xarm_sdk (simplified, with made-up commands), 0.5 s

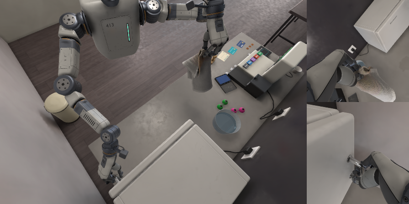R 690 -202 190, 48 26 -84, 47 -88 0, 4, tips 15 35 124, 21 52 126, 4 57 126, -13 54 122, -28 57 109. L 374 314 463, -1 0 -100, -100 0 1, 0, tips 16 -37 124, 22 -51 126, 3 -48 125, -12 -47 122, -28 -49 110. Camera 722 -90 929, -40 20 -89, 36 93 5
right.set_servo_cartesian([689.6, -202.2, 189.9, -179.7, -33.1, 27.8])
right.set_gripper_position(39)
right.move_thumb(15.4, 35.2, 124.5)
right.move_index(21.0, 52.2, 126.2)
right.move_middle(4.1, 57.2, 125.9)
right.move_ring(-12.6, 53.7, 122.3)
right.move_little(-27.7, 56.8, 109.1)
left.set_servo_cartesian([373.6, 314.1, 462.5, 179.7, -0.2, -90.3])
left.set_gripper_position(0)
left.move_thumb(15.7, -37.3, 124.0)
left.move_index(22.0, -50.9, 125.9)
left.move_middle(3.0, -48.4, 124.5)
left.move_ring(-12.5, -46.7, 122.0)
left.move_little(-27.6, -48.5, 109.7)

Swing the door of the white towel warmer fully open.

right.set_servo_cartesian([676.4, -204.5, 189.9, -179.7, -33.1, 27.4])
right.set_gripper_position(0)
right.move_thumb(15.9, 48.1, 121.7)
right.move_index(20.1, 46.1, 123.4)
right.move_middle(4.0, 50.9, 124.0)
right.move_ring(-12.7, 51.5, 121.2)
right.move_little(-27.8, 49.1, 109.2)
left.set_servo_cartesian([373.3, 313.9, 462.9, 179.7, -0.1, -90.3])
left.move_thumb(21.5, -80.8, 98.1)
left.move_index(18.0, -22.9, 110.5)
left.move_middle(5.4, -36.8, 117.7)
left.move_ring(-12.4, -46.6, 122.0)
left.move_little(-27.5, -48.5, 109.7)
